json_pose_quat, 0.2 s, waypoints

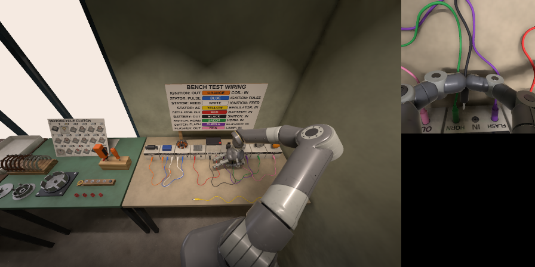R 536 -212 56, -4 3 -100, 30 95 2, 0, tips 0 -15 158, 30 126 155, 0 6 160, -30 126 155. Base. Camera 20 137 907, 71 -17 -68, -23 -97 0
{"arm": {"position": [0.536, -0.212, 0.056], "rotation": [0.022, -0.152, -0.988, -0.012], "gripper": 0.000, "thumb": [0.000, -0.015, 0.158], "index": [0.030, 0.126, 0.155], "middle": [0.000, 0.006, 0.160], "ring": [-0.030, 0.126, 0.155]}, "base": [0.000, 0.000, 0.000]}

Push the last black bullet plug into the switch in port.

{"arm": {"position": [0.563, -0.207, 0.040], "rotation": [0.023, -0.100, -0.995, -0.011], "thumb": [0.000, -0.007, 0.153], "middle": [0.000, -0.007, 0.152], "ring": [-0.030, 0.126, 0.156]}}
